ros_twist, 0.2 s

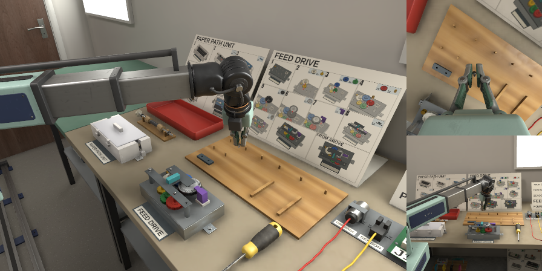R 719 -357 88, 29 19 -94, 55 -84 0, 8. Base. Camera 203 -847 512, 54 68 -50, 77 -63 -4

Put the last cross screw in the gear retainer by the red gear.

twist: {linear: {x: -0.135, y: -0.051, z: 0.061}, angular: {x: 0.27, y: -0.41, z: 0.02}}
gripper: {position: 0.000}
cmd_vel: {linear: {x: 0.000, y: 0.000}, angular: {z: 0.00}}
